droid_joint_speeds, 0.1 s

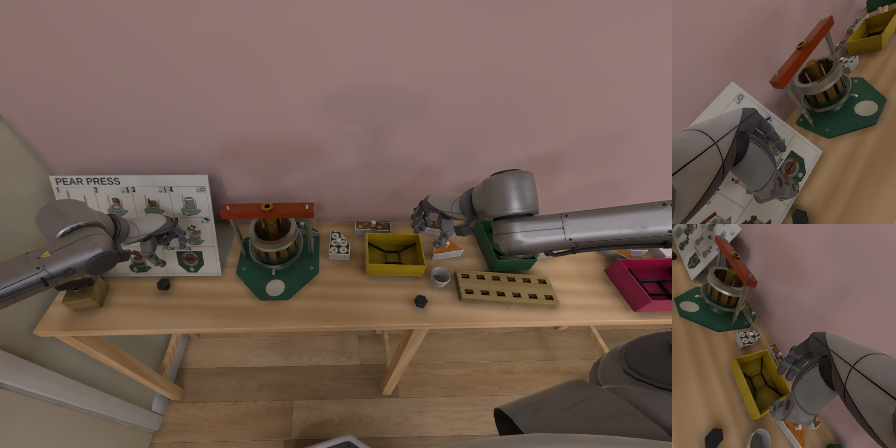R joints 37 90 -72 132 26 -39 68, 508 -350 1057, -1 0 -100, 96 28 0, 39, tips 14 23 134, 25 78 136, 7 78 135, -11 79 131. L joints 47 62 -65 105 58 -41 18, 653 257 1007, 1 2 -100, -76 65 1, 28, tips 13 -20 134, 16 -81 135, 7 -47 80, -11 -44 72. Torso joints 902. Base. Head -15 48. Camera 131 -21 1599, 64 -17 -75, -26 -97 0

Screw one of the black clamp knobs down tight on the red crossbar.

[0.00, 0.00, 0.00, 0.00, 0.00, 0.00, 0.00, 0.62, 0.000, 0.000, 0.000, 0.000, 0.000, 0.000, 0.000, 0.000, 0.000, 0.000, 0.000, 0.000, 0.02, -0.07, -0.20, -0.67, 1.02, 0.43, -1.33, 0.72, 0.000, 0.000, 0.000, 0.000, 0.000, 0.000, 0.000, 0.000, 0.000, 0.000, 0.011, -0.001, 0.000, 0.000, 0.000, 0.00, 0.00, 0.00]
